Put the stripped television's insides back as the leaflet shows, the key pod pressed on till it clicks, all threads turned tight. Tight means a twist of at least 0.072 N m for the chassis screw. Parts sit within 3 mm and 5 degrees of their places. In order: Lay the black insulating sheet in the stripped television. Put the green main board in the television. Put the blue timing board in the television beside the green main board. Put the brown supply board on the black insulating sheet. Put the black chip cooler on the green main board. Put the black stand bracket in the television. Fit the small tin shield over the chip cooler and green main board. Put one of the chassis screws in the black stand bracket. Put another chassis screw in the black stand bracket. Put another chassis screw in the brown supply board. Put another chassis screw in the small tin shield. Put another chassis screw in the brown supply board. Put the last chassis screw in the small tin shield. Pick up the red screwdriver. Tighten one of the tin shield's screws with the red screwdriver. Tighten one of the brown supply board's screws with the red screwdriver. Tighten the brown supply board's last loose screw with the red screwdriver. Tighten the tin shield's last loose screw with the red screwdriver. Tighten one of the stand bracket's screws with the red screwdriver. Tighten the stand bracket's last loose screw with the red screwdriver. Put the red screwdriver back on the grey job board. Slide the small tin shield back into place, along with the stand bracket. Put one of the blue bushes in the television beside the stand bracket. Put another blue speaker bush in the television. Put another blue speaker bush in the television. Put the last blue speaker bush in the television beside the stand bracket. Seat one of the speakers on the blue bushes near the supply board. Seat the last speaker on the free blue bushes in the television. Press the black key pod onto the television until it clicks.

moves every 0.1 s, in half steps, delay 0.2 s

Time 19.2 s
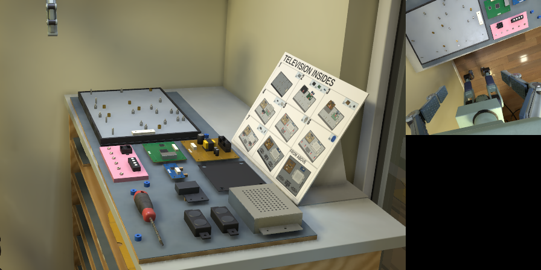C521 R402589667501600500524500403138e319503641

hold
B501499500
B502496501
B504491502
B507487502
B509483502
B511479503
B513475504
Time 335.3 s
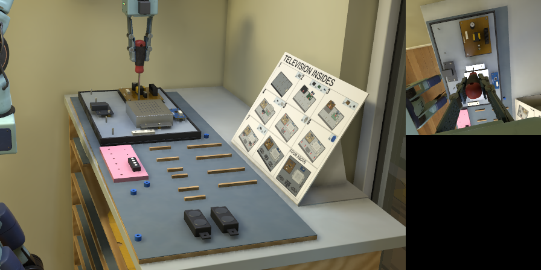C521 R458612710500600500581500558030e393518656

R500500500502438500500
R500500500500478500500
hold
hold
R500504500
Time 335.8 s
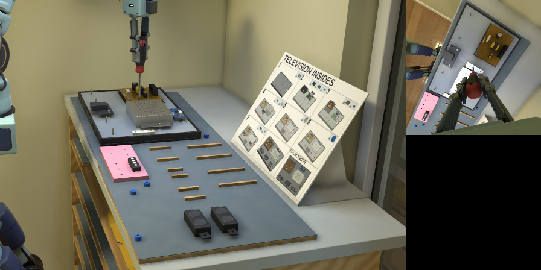C521 R458612710501600501546499589030e395517653

R500508500e497504508
R500508500
R500506500500508500500
R500506498500548500500
R500506498500590500500
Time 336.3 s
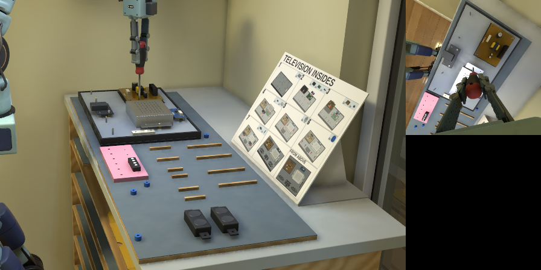C521 R458613710501600501553499585030e394518654

R498506500498610500500
R498506500498616500500e482508525
R498506500500616502500
R498506500500616500500
R498506500498616500500e480514525
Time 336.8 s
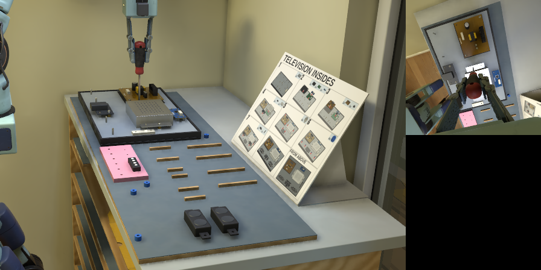C521 R458613710501600501600499509030e390519658

R498506500500616502500
R498506500500616502500
R498506502498614500500e480516529
R498506502498614500500
R498506502500616500500
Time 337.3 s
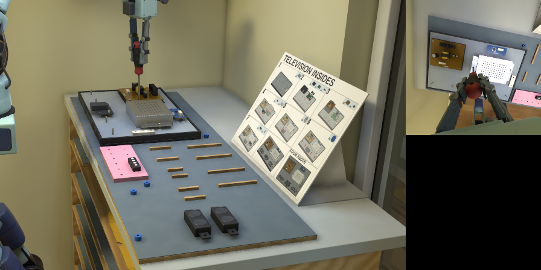C521 R457613710500600501553500415030e385522664

R500506500500618500500e480522531
R500506502500616500500
R500506502498616500500
R500506502500616500500e480528533
R500506500500618500500
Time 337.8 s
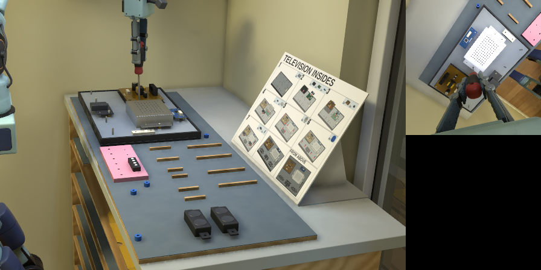C521 R457613710500600500441500420030e380527672

R498506502498616500500
R500506502498614500500e482532531
R500506502498616500500
R500506502498618500500
R500506500498610500500e486534529
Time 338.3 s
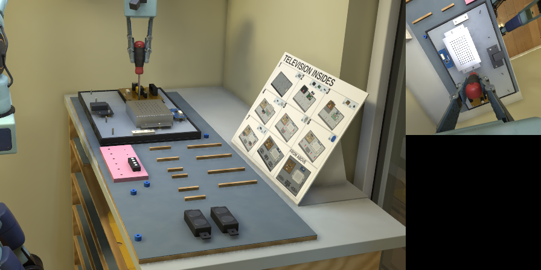C521 R457614710500600501400500505030e376535679

R500506500500568500500
hold
hold
R500506500500502500500
hold
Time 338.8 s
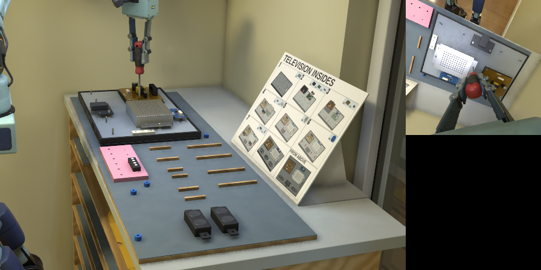C521 R457614710500600501416500554030e374539683

hold
R500496502498488500500
R500490502498474500500
R500488500500456500500
R500494498502438500500
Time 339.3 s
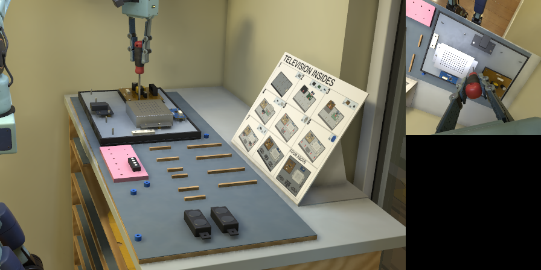C521 R457612710500600500409500542030e374538682

R498498500502418500500e505480482
R498500500500402500500
R498500500500396500500
R500498500500392500500
R500500498500394500500e512476475
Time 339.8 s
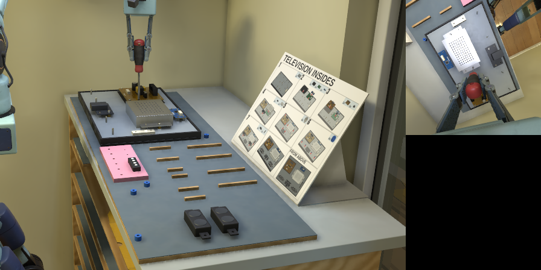C521 R457612710500600500406500467030e377531676

R500500500502392500500
R498500498500392500500
R500498498500394500500e516480475
R500500500500392500500
R500500500500392500500
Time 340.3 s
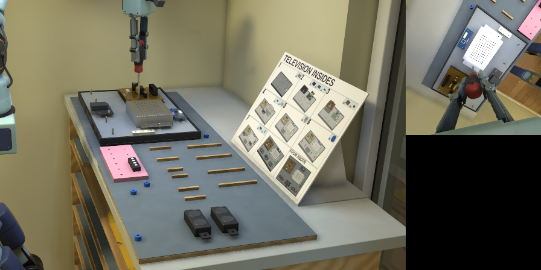C521 R457612710500600500479500402030e381525669

R500500498500392500500e517486479
R500500498500394502500
R500500500500394502500
R502498500502400500500
R500498500502438500500
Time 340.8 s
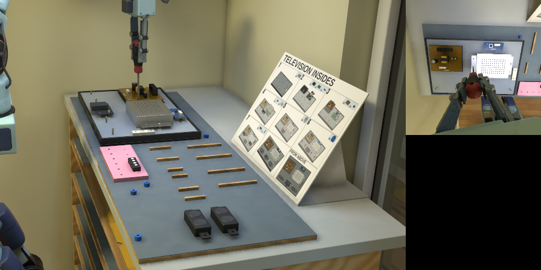C521 R457612710500600500573500432030e386521663

hold
hold
hold
R502504500500500500500
R504508498
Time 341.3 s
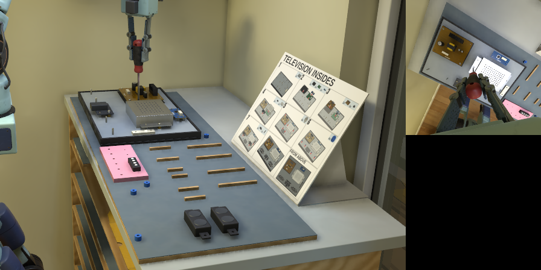C521 R457612710500600501589500454030e388520660

R502510498
R500506500500508500500e495506510
R500504500498548500500
R498504502498592500500
R498504500498612500500
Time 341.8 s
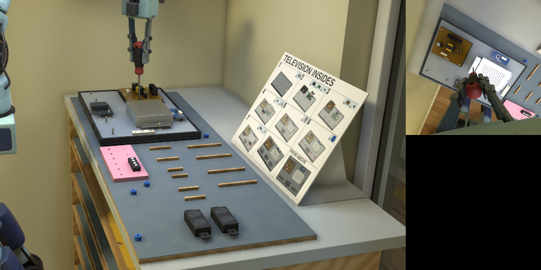C521 R458613710500600501581501441030e387521662

R498504500500618500500e476516528
R500504502498618500500
R498504502498618500500
R498504502498618498500
R498504502500616498500e476526532
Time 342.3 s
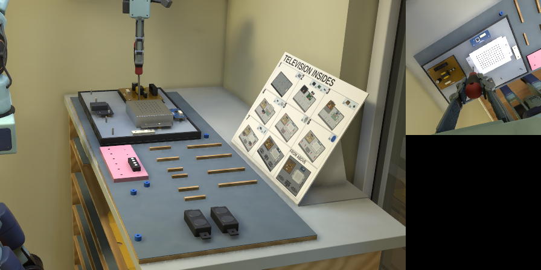C521 R457614710500600500486500401030e382525669

R500504502500616500500
R500504502498610500500
R500504502498568500500
R498504500500524500500
hold
